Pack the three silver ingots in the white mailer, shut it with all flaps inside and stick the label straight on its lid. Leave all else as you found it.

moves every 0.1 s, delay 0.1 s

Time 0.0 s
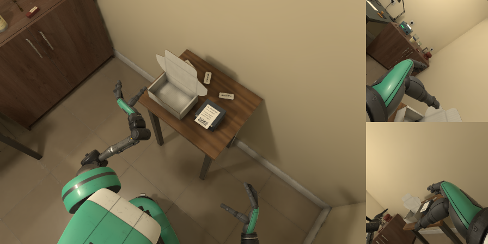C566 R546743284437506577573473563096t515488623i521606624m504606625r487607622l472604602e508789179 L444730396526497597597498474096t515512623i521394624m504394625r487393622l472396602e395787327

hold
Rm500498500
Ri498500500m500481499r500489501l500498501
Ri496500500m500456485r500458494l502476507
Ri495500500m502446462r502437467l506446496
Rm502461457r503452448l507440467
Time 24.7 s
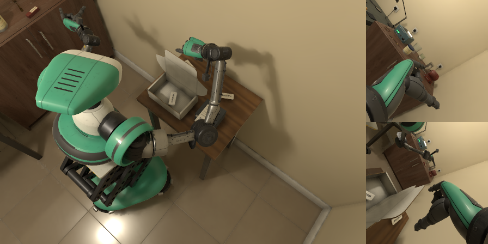C566 R507727434493587549407477528071t515488623i515604624m506543574r491540566l479539560e520746349 L360730509493497600600498507072t515512623i515394624m506456574r490460567l479460560e336787427

R539542507499502495500
R536544502499500494500
R535545498499499494500
R534545495499498495500
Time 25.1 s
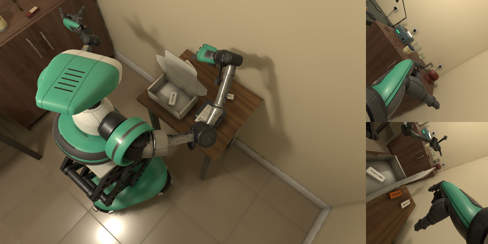C566 R523744438499588547406483531071t515488623i515604624m506543574r491540566l479539560e520749348 L360730509493497600600498507072t515512623i515394624m506456574r490460567l479460560e336787428

R534545493499498494500
R534544490498497494500
R534543487498497494500
R533542483498496495500
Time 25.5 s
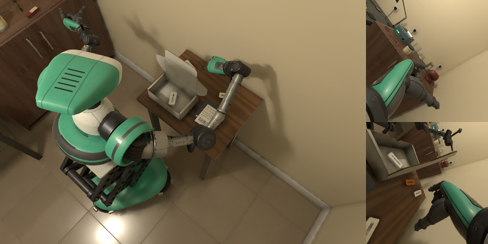C566 R537762435504589546404490528071t515488623i515604624m506543574r491540566l479539560e519752346 L360730509493497600600498507072t515512623i515394624m506456574r490460567l479460560e336787428

R532542479498495495500
R530539477497494495500
R527536475497493496500
R519534480497494497500
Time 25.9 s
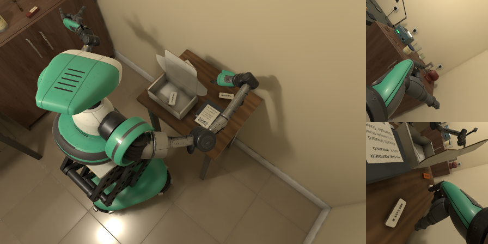C566 R550780427507590544402497521071t515488623i515604624m506543574r491540566l479539560e519753344 L360730509493497600600498507072t515512623i515394624m506456574r490460567l479460560e336787428

R511533488
R503525495
R501512498
R500502500
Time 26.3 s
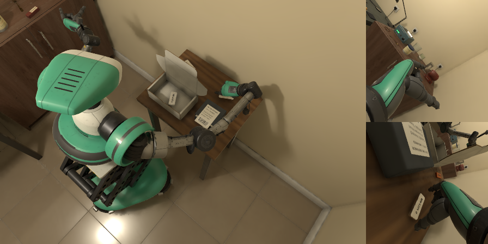C566 R556792422506590542401500516071t515488623i515604624m506543574r491540566l479539560e519754345 L360730509493497600600498507072t515512623i515394624m506456574r490460567l479460560e336787428

hold
hold
hold
hold
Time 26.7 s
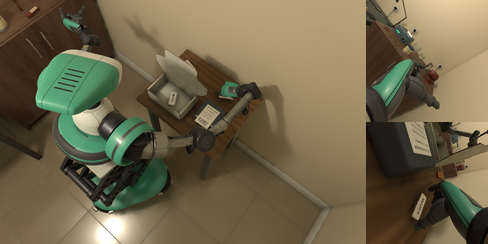C566 R556793422507591542401500516071t515488623i515604624m506543574r491540566l479539560e519754345 L360730509493497600600498507072t515512623i515394624m506456574r490460567l479460560e336787428

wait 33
R500504501
R501508502t500503501i500498500
R501511502
R500509501t500507501i500498500
R499508500t500507501i500498500
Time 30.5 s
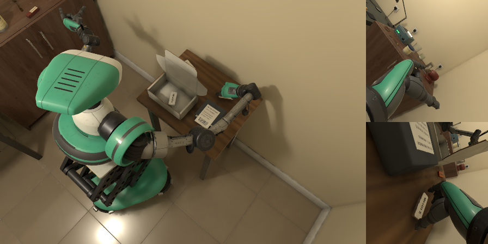C566 R556796422507590542401500516067t515490624i515599626m506543574r491540566l479539560e518754346 L360730509493497600600498507072t515512623i515394624m506456574r490460567l479460560e336787428

R499505500t500506500
R500503500t500505500i500501499
Rt500505500i500503498
Rt499500500i500504498
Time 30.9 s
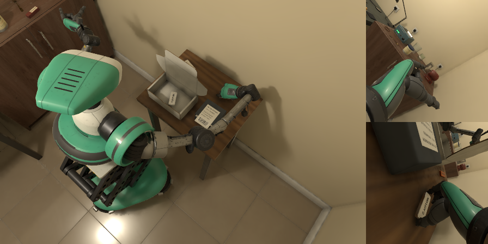C566 R556798422507590542401500516056t515498624i515593627m506543574r491540566l479539560e518755346 L360730509493497600600498507072t515512623i515394624m506456574r490460567l479460560e336787428

Rt500506501i500502500l500500499
Rt500513501i500495501m500500497r499500497l500500497
Rt500520501i500488502
Rm500500497r500500497l501500497
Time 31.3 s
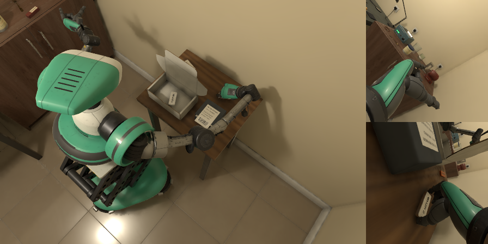C566 R556798422507590542401500516052t515502625i515594627m507543572r490540564l479539558e518755346 L360730509493497600600498507072t515512623i515394624m506456574r490460567l479460560e336787428

Rt501516500i501487501m500500497r500500497
Rm500500497l501501498
Rm500500497r500500497l500500498
Rm500500497l500500498
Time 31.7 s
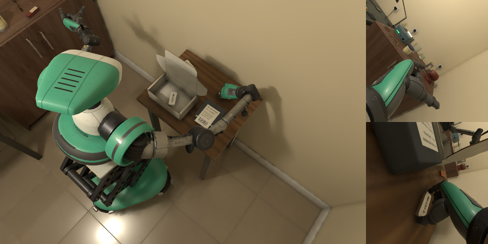C566 R556798422507590542401500516050t515503625i515593627m507543568r490540561l479540555e518755346 L360730509493497600600498507072t515512623i515394624m506456574r490460567l479460560e336787428

Ri500487502m500500497r500501497l500500498
hold
Rm500501498l500501498
Rt501516500i500485501m500501498r500501499
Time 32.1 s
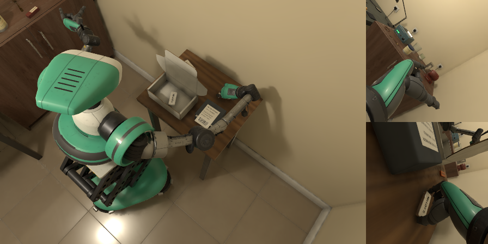C566 R556798422507590542401500516051t515503625i515594627m507543565r490541558l479540553e518755346 L360730509493497600600498507072t515512623i515394624m506456574r490460567l479460560e336787428

hold
hold
Rm500501499r499501499l500501499
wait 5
R500500499t500508500i500493501
R500499499t500499500i500499500
R500493499i500501500e503496496
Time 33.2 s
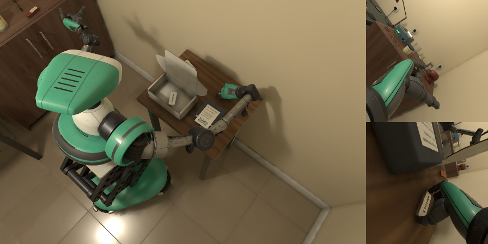C566 R556798422507590542401500516051t515503625i515594627m507545562r490542556l478542551e518755346 L360730509493497600600498507072t515512623i515394624m506456574r490460567l479460560e336787428

R500485500t500499500i500501500
R500480500t500499500i500502500
R499482500t500493500i500505499m500499502r500499502l500499501
R499488500t500487499i500507498m500498507r500499504l500499504
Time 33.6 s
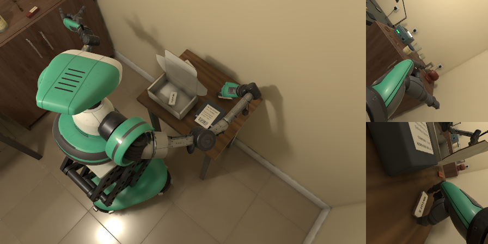C566 R556794422507590542401500516054t515501625i515596627m507545562r490542556l478542551e519753345 L360730509493497600600498507072t515512623i515394624m506456574r490460567l479460560e336788428

Ri500507498m500498507l501498506
Rt500494499m500499507r500499506l501500504
Ri500504499m500500505l500500503
R500500500r500499505l500500502
